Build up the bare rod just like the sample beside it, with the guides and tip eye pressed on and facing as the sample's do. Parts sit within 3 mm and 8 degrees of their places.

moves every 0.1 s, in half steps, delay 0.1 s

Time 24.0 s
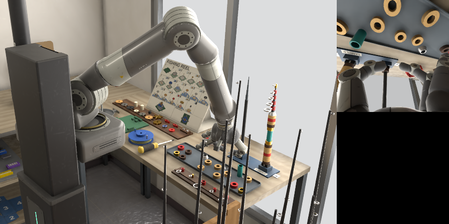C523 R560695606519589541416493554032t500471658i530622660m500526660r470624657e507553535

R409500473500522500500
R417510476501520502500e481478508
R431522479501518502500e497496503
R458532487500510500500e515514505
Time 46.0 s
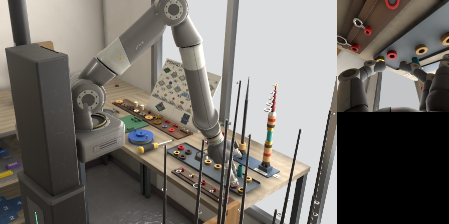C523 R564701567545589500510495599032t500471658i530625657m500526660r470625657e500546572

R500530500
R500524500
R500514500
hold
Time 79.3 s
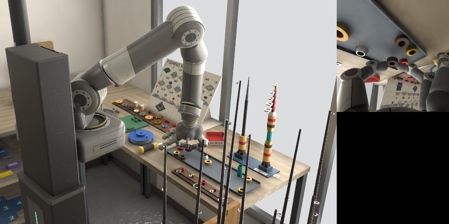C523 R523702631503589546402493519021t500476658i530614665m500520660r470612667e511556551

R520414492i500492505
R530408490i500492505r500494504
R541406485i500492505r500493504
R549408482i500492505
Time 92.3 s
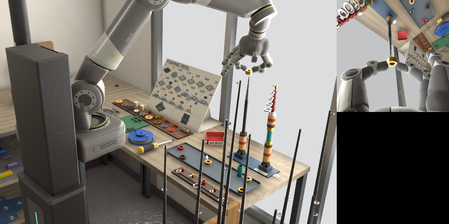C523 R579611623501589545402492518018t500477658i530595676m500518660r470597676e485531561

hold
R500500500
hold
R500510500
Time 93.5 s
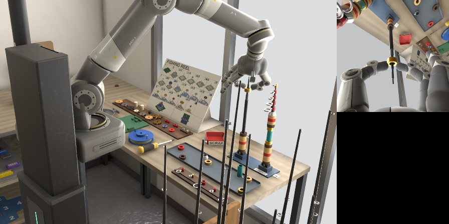C523 R580632623502589546402493519018t500477658i530595676m500518660r470597676e490535562

R499572498
R498578501
R500586500
R500592500e537534500
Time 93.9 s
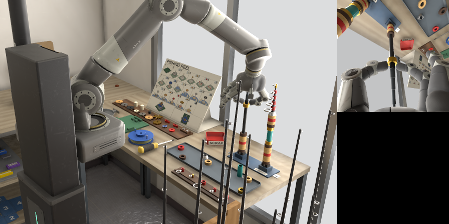C523 R580649623502589546402493519018t500477658i530595676m500518660r470597676e495539563

R500594500e538536497
R499586498
R499576498
R499558498
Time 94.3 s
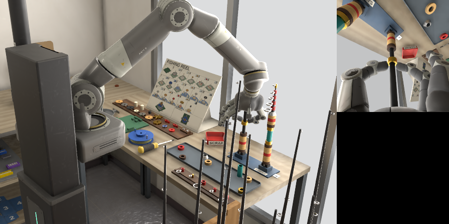C523 R580669623502589546402493519018t500477658i530595676m500518660r470597676e503547564

R500540500
R500522500
hold
hold
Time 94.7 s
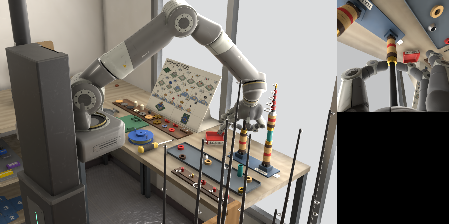C523 R580676623503589546402493519018t500477658i530595676m500518660r470597676e507552564

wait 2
Rt500503499m500495498
Rt500499500m500499500
Rt500498500m500502500
Rt500497500m500503500
Rt500496500i500502499m500506500r500502499
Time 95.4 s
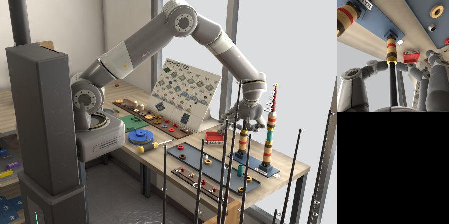C523 R580676623503589546402493519019t500476658i530595676m500518660r470597676e507552564

Rt500496500i500514493m500507500r500513492
Ri500520489m500506500r500516490
Ri500520488r500516490
Ri500516489r500515489
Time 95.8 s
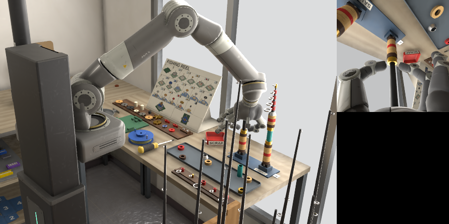C523 R580676623503589546402493519030t500472658i530609669m500525660r470609669e507552564

Ri500511491r500512491
Ri500508494r500509493
Rr500505496
R497498488i500504496r500502498
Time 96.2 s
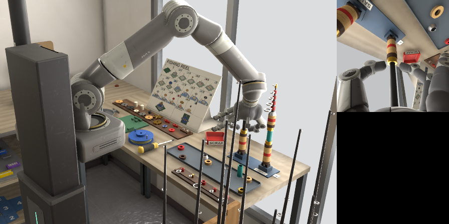C523 R580676623503589546402493519031t500471658i530622660m500526660r470623658e507552564

R493492468
R491488445500504500500r500502498
R488488427500508500500r500504496e484476457
R487498425502516499500
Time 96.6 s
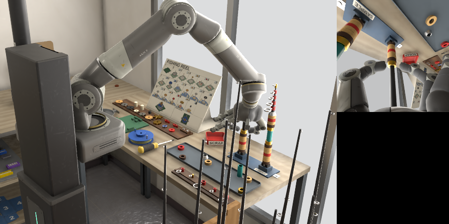C523 R578675617503589546402493520032t500471658i530625657m500526660r470621660e505549561

R488512438501526497500
R489524453501532497500r500505496
R490528461498534496500
R490528461498534496500r500503497
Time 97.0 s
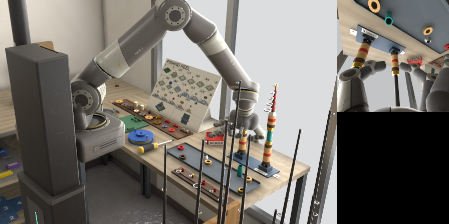C523 R576678602515588545409495540032t500471658i530625657m500526660r470623658e501545553

R491526463500534496500
R491528463500534496500
R491528463498534496500
R492534464498532496500
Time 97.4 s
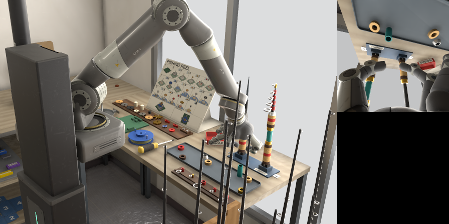C523 R574684593529588539422498563032t500471658i530625657m500526660r470625657e500543548

R493544466498530496500
R493548473499524498500
R497544486500512500500
R498530496500504500500
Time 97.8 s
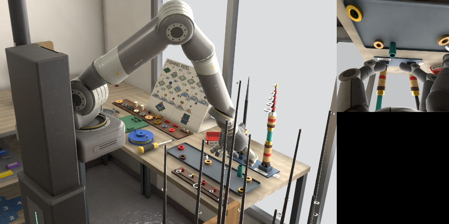C523 R573694586537588531436499577032t500471658i530625657m500526660r470625656e503550533

R501514502
hold
hold
hold
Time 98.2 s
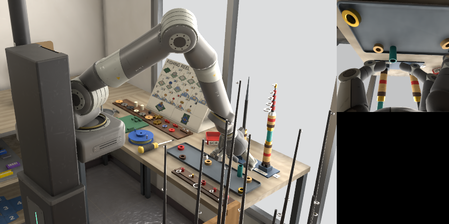C523 R573697586537588531437500577032t500471658i530625657m500526660r470625656e506554528

hold
hold
hold
hold
hold
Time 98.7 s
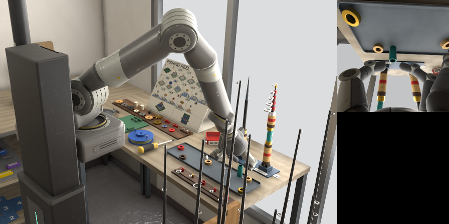C523 R573697586537588531437500577032t500471658i530625657m500526660r470625656e506554528

hold
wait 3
R500512500e508512493
R500524500e515526483
R500528500e515532479
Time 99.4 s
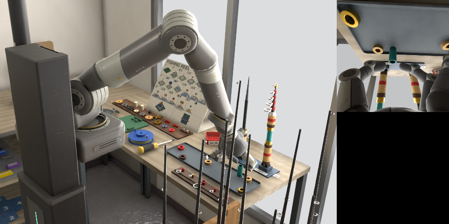C523 R573698586537588531437500577032t500471658i530625657m500526660r470625656e506555527

R500524500e511528480
R498514501e508518488
Re502506495
R500500500
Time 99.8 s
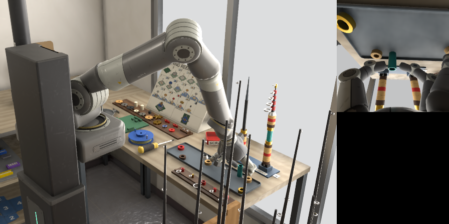C523 R572703587537588531437500577032t500471658i530625657m500526660r470625656e509561524

hold
Rt500504500m500495500
Rt500505500
Rm500495500
Rt500504500m500495500
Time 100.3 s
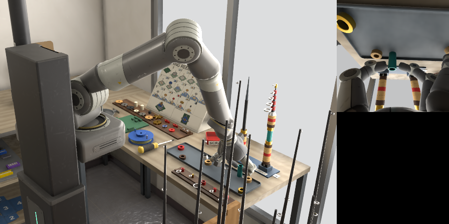C523 R573703587537588531437500577026t500474658i530625657m500523660r470625656e509561523

Rm500495500
Rt500503500m500495500
Rt500504500m500495500
Rt500500499i500500501m500498499r500499501
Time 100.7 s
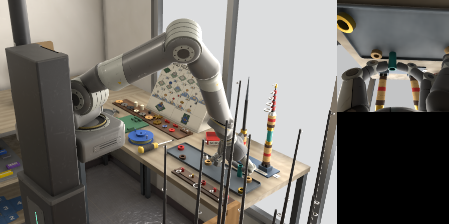C523 R573703587537588531437500577017t500477659i530625657m500518661r470625656e509561523

Rt500501498i500497503m500496497r500496503
Rt500503497i500493506m500493496r500493506
R500498500i500491508m500493496r500493506
R500484500t500505498i500490508m500492497r500492506
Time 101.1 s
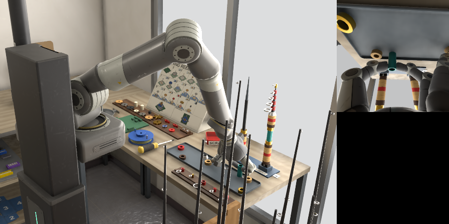C523 R573703587537588531437500577016t500477658i530619662m500517660r470621660e509561523

R500466500i500493505r500492506
R499446503i500494504r500492506
R498432505t500505498i500496503r500492505
R496420512i500495503r500492505
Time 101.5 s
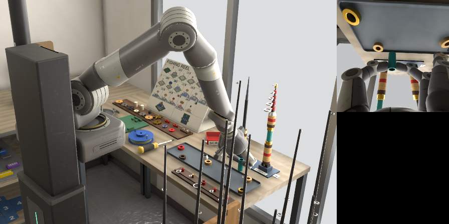C523 R573694587537587531437500577015t500478658i530610669m500516660r470612667e505553528

R497410519i500495503r500492505e434416609
R498404527i500498501r500492505e427424608
R495406530i500497501r500492505
R496406532i500497502r500494503
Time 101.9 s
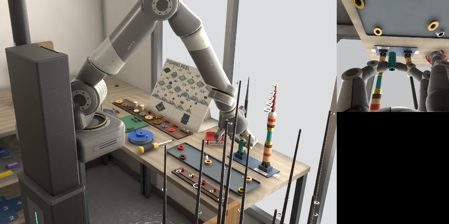C523 R572674591538587531437500577015t500478658i530606671m500516660r470602673e492536549

R496406532
R496406532i500495502
R496406532i500499501r500498501
R496406532
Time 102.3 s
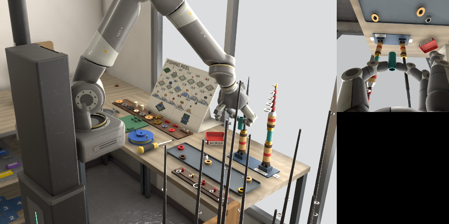C523 R571653598537587531437500577015t500478658i530601674m500516660r470597675e476526562

R496406532i500498501r500497501
R496406532i500502498
R496408532i500504497
R497406534i500501499
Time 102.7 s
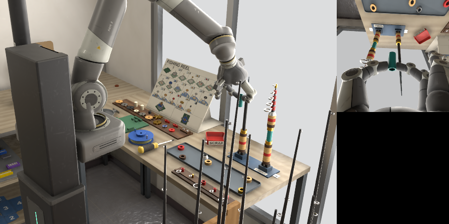C523 R570634605537587531437500577015t500478658i530600675m500516660r470594676e463521565

R499406535i500496502
R507414538
R518428544
R534450551i500497501e523508514
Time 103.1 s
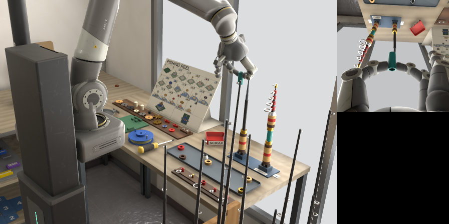C523 R570614612537587531437500577015t500478658i530600674m500516660r470594676e456519565

R543474552
R543492541
R532500530i500497501
R517502515
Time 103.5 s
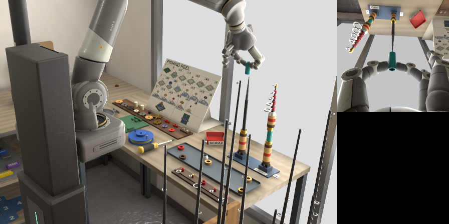C523 R579607623537588530437500577015t500478658i530597675m500516660r470594676e462521569

hold
hold
hold
R498518496501500497500
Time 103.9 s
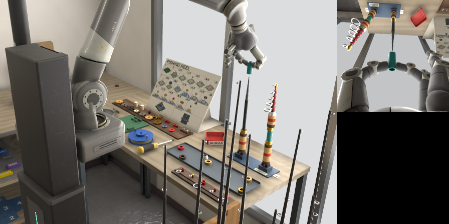C523 R580607624537588531437500577015t500478658i530595676m500516660r470594676e465522571

R498538494503500497500
R498552496503500497500
R499558498
R498566501
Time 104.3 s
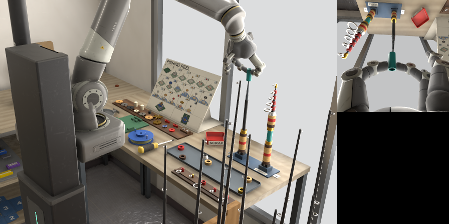C523 R580616624539586532437500577015t500478658i530595676m500516660r470594676e465523571

R498572501
R500576500
R500576500
R500582500e536520505
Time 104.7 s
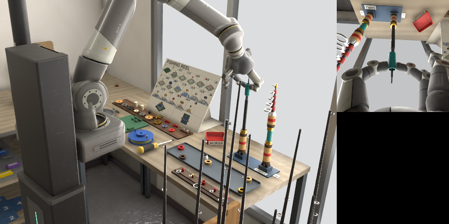C523 R580632624539586532437500577015t500478658i530595676m500516660r470594676e470525573

R500588500e542522502
R499594498e547526504
R497598499e551530503
R500590500e551534498
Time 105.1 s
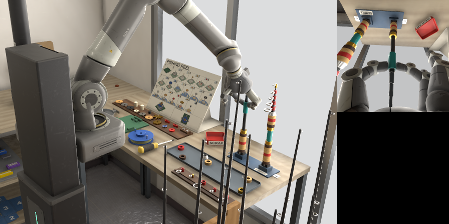C523 R580652624539586532437500577015t500478658i530595676m500516660r470594676e479530575

R500578500e547532494
R499556498e536524492
R499536498e523516493
R498516501e513508495
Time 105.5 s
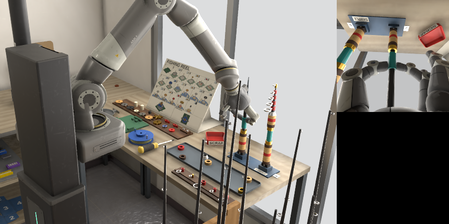C523 R580667624539586532437500577015t500478658i530595676m500516660r470594676e489537574

hold
R500498500
hold
Rt500503499m500494497
Rt500501500m500498499
Rt500499500m500501500
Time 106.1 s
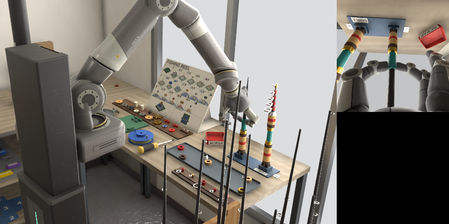C523 R580669624539586532437500577015t500478658i530595676m500516660r470594676e491538573

Rt500498500m500502500
Rt500496500m500503500
Rt500495500m500504500
Rt500493500i500514493m500508500r500515492
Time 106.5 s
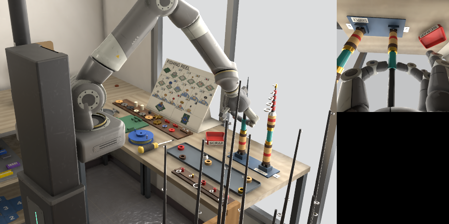C523 R580669624539586532437500577019t500476658i530595676m500518660r470594676e491538573

Rt500497500i500520489r500517491
Ri500522486r500517490
Ri500516489r500516489
Ri500512491r500514490
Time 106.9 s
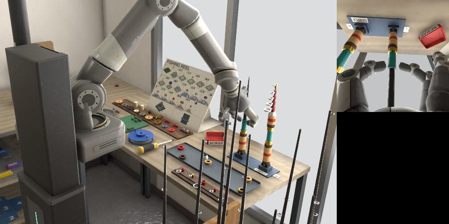C523 R580669624539586532437500577031t500471658i530609669m500525660r470607670e491538573

Ri500508494r500511492
R497500497r500506495
R484496487
R469490472r500501499
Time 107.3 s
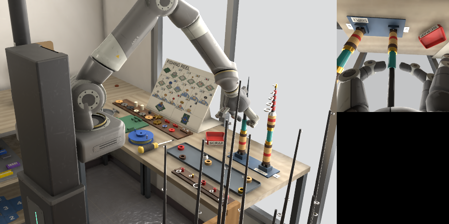C523 R580669624539586532437500577032t500471658i530624658m500526660r470624658e490538573

R455488454i500500499r500503497
R449492439
R464510424499498503500i500501499
R485528415500496504500i500505496e513502436
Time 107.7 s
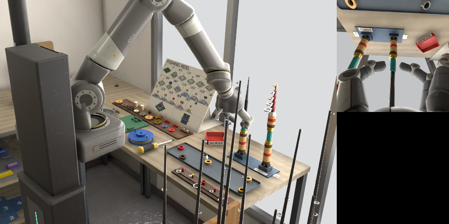C523 R571666614539586532437500578032t500471658i530622660m500526660r470622659e486532564

R497542413500496504500i500505496
R500546411499496503500i500503497
R500544409499496503500
R501544409499496503500
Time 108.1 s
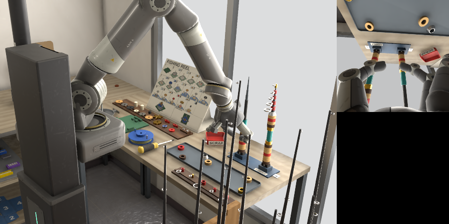C523 R569674595537587532435499576032t500471658i530625657m500526660r470622659e490535548

R500544411499496503500i500503497
R500544411499496503500
R502544410499496503500
R501546413499498503500
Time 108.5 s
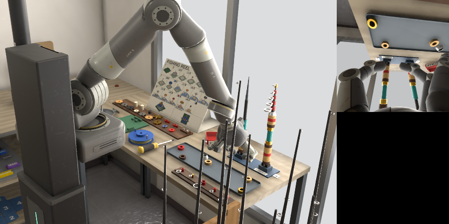C523 R568684576534588533432499573032t500471658i530622659m500526660r470622659e494541532

R502552426499498503500
R500556442e520546444
R501550465498498501500e519542456
R501538487
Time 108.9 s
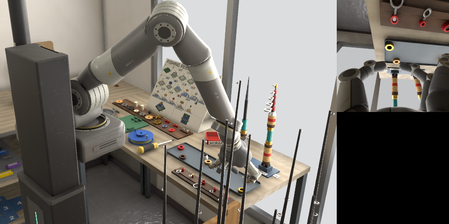C523 R569695559532589533431498572032t500471658i530623659m500526660r470622659e498550519

R499520498
R499506503
R500500500
hold
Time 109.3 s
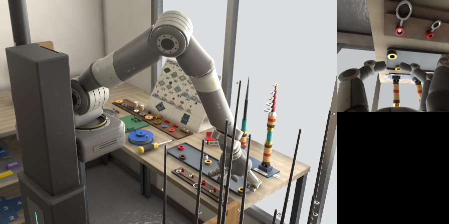C523 R569701557531589533430498571032t500471658i530623659m500526660r470622659e500554515

R500502500
R500512500
R501524502
R501528502
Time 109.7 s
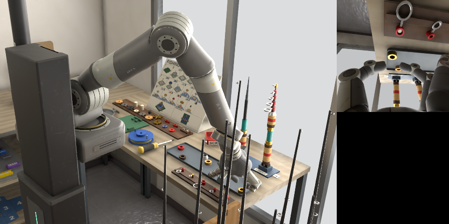C523 R569702557531589533430498572032t500471658i530623659m500526660r470622659e501555515

R500524500
R499514498
hold
hold
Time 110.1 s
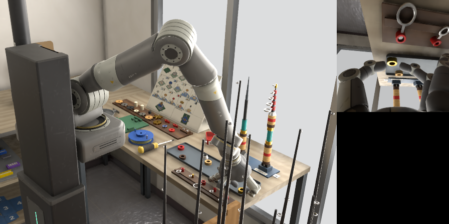C523 R569707558531589533430498572032t500471658i530623659m500526660r470622659e503560512

hold
Rt500505500i500502498m500495500r500502498
hold
Rt500505500m500495500
Rt500504500m500495500
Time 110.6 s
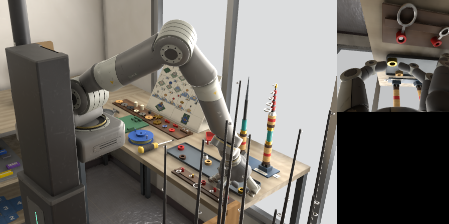C523 R569707557531589533430498572026t500474658i530622659m500523660r470622660e503560512

Rm500495500
Rt500503500m500495500
Rt500503500m500495500
Rt500500499m500498499
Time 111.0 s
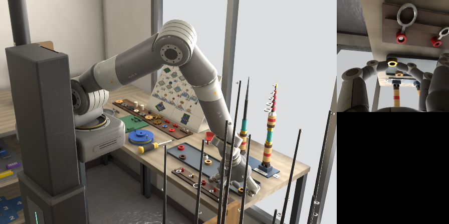C523 R569707557531589533430498572018t500477659i530622660m500519661r470621660e503560512

Rt500502498i500501499m500495497r500501499
Rt500504496i500496503m500493495r500496503
R500490500i500492506m500493496r500493506
R500474500t500506497i500492506m500492496r500492506
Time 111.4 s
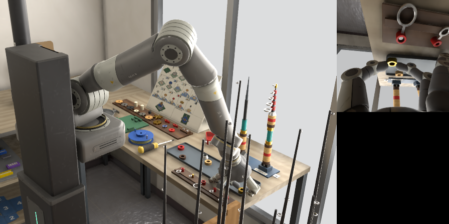C523 R569707557531589533430498572018t500477658i530618663m500518660r470617663e503560512

R501454502i500495504r500494504
R500438506i500499501r500495503
R499424518i500500499r500494504
R499416529i500499500r500493504
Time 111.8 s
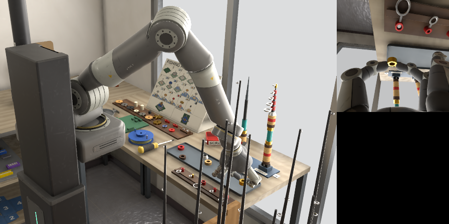C523 R569698558532589533430498572018t500477658i530609670m500518660r470610669e499551518

R500414541
R500414552e456442568
R499416556r500496502
R497416557r500495502
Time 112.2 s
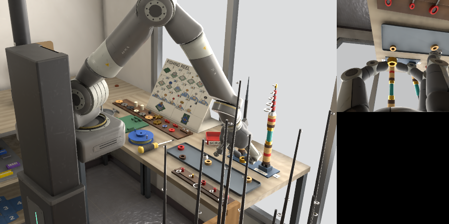C523 R569679566532589533430498572018t500477658i530602674m500518660r470603673e490537532

R498416559
R498416559r500496502
R499416556r500496502
R499416556
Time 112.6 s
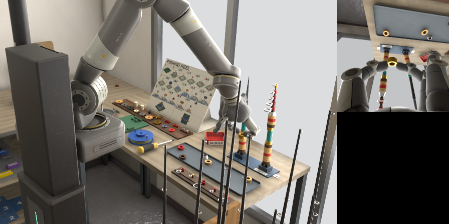C523 R568658581532589533430498572018t500477658i530602674m500518660r470598675e479527546

R499418556
R499418556
R500416558e459484515
R500416558
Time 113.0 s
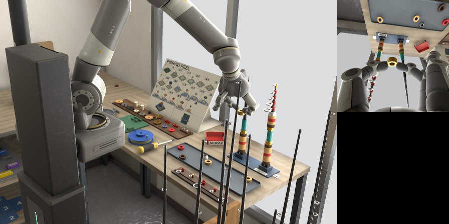C523 R568642592532589533430498572018t500477658i530602674m500518660r470595676e468522554

R499416556
R500416558
R505422559
R515432563
